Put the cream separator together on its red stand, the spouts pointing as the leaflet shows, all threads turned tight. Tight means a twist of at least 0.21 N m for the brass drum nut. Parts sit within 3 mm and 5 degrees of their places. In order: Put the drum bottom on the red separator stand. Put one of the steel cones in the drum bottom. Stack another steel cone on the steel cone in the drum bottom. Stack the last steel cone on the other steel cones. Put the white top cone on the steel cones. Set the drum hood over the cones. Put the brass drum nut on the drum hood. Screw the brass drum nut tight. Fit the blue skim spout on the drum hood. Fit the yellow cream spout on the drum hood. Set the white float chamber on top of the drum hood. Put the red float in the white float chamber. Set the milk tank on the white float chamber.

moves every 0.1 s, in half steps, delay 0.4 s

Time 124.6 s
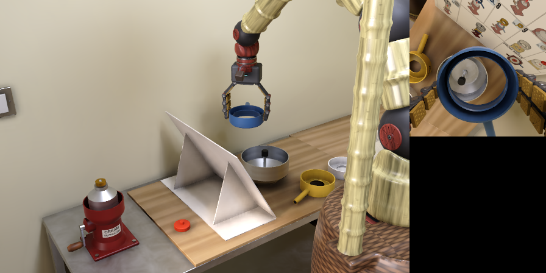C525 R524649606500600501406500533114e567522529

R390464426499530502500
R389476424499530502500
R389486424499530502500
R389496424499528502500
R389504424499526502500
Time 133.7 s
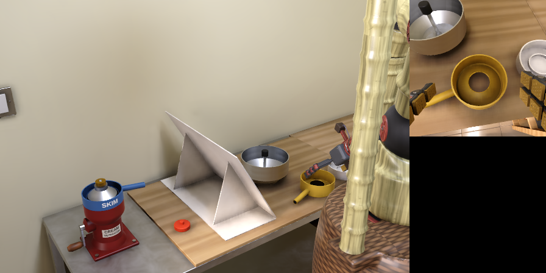C525 R590693588471574560590500543132e605546505

R498498499
hold
R498498499
hold
hold
R497518508
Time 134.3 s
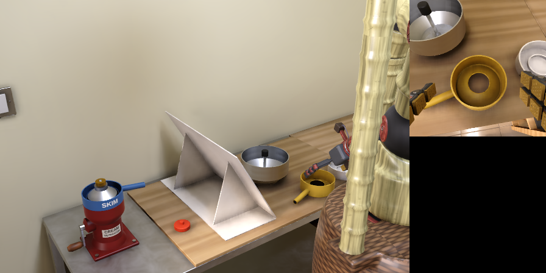C525 R589693589471574561590500543132e604546505

R495540519
R493552525
R491548524502500501500
R492538516
R494526511
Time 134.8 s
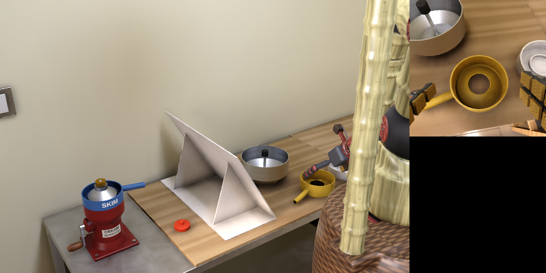C525 R589696590471574561590500543132e604548506

R496512505
R497504501
R500500500
hold
hold
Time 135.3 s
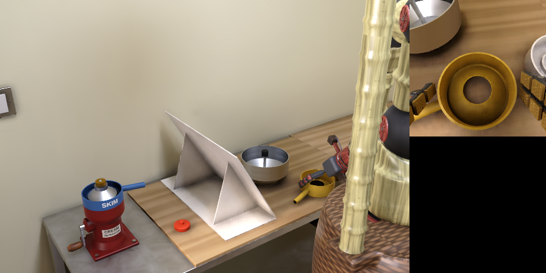C525 R587707596471574561590500543132e604558516

R501496498500500500478
hold
hold
hold
hold
hold
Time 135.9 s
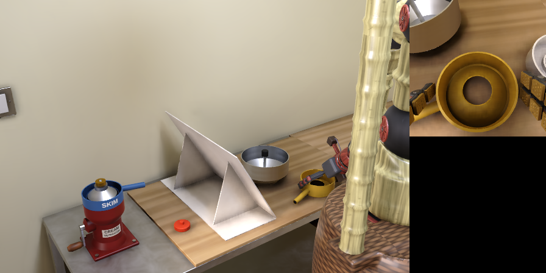C525 R587708596471574561590500543132e604559517

hold
hold
R499496497500500500492
hold
hold
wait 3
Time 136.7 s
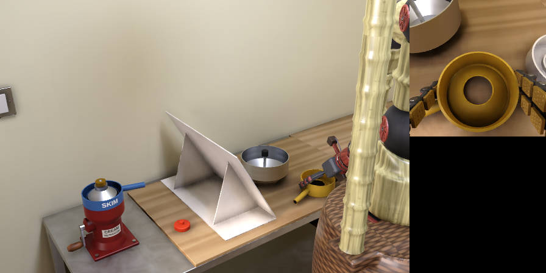C525 R587708596471574561590500543115e604559517

hold
hold
hold
R501496496
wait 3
R497466497500498500500
R489434494500496500500
R466408488500490500500
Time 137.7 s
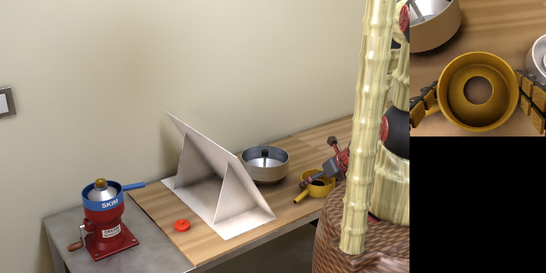C525 R587708596471574561590500543115e604559517

R440400476500484500500
R417398470500480500500
R406400466499478502500
R400404464499476502500
R400402464499472502500
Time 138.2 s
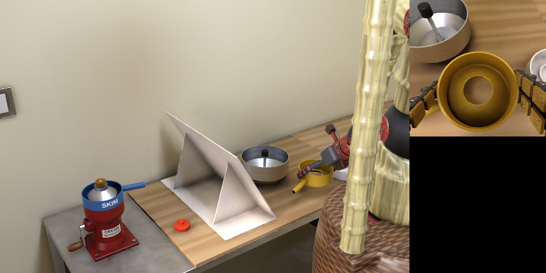C525 R582694594469574560588500547115e603549512

R402400465499470502500
R404398465499470502500
R404398465499468502500
R407398464499468502500
R404400465497466501500
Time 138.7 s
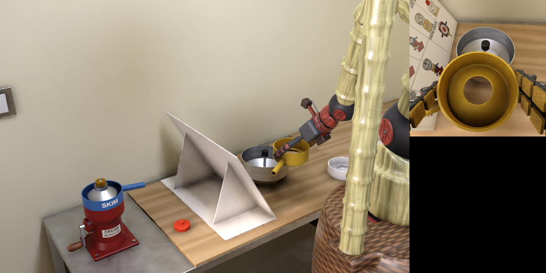C525 R558669585458574553577499563115e595529499

R400406464497464501500
R391420461499464502500
R384436456499464502500
R377454451499466502500
R373472450499466504500
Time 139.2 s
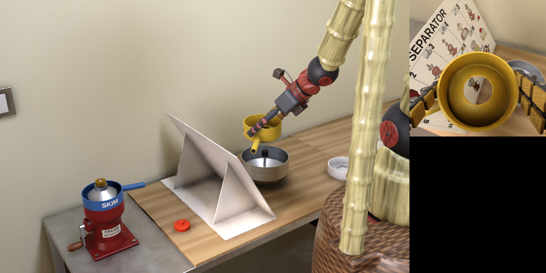C525 R533644577446574539558499582115e591510490

R370492447499468504500
R370502449499468502500
R372512449499470502500
R374518448499472502500
R374524448499472502500
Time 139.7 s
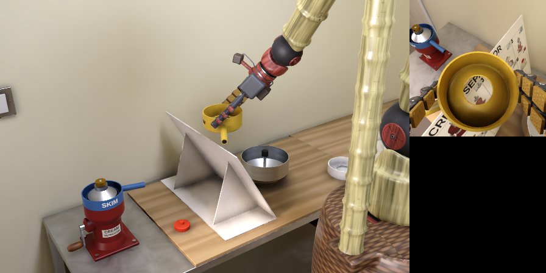C525 R501632565437574521531499595115e584503490

R373526450499472502500
R375530453499474502500
R377534453499476504500
R377536453499478504500
R380538455501480503500
